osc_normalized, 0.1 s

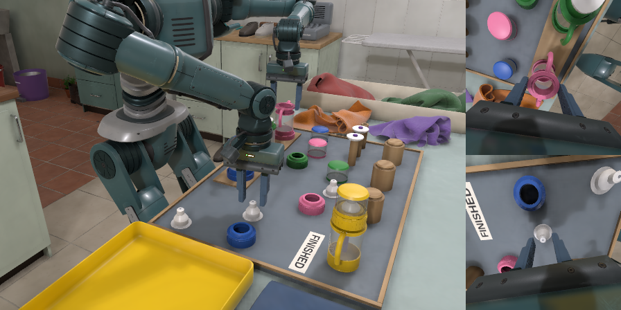R 391 -219 856, -1 0 -100, -99 -14 1, 34. L 293 199 917, 0 0 -100, -99 -15 0, 59. Base. Camera 692 -854 1291, -43 79 -43, 88 48 0

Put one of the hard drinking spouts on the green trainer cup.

[0.000, -0.002, -0.014, 0.000, 0.000, 0.000, 0.85, 0.002, 0.000, -0.029, 0.000, 0.000, 0.000, 0.03, 0.000, 0.000, 0.000]
